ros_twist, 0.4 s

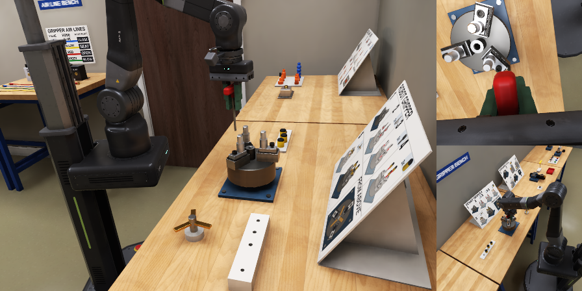R 443 -177 217, 0 0 -100, -90 44 0, 17. Base. Camera 459 -1055 495, -7 91 -41, 100 4 -8

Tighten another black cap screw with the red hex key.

twist: {linear: {x: 0.053, y: -0.006, z: -0.016}, angular: {x: 0.00, y: 0.00, z: 1.33}}
gripper: {position: 0.000}
cmd_vel: {linear: {x: 0.000, y: 0.000}, angular: {z: 0.000}}
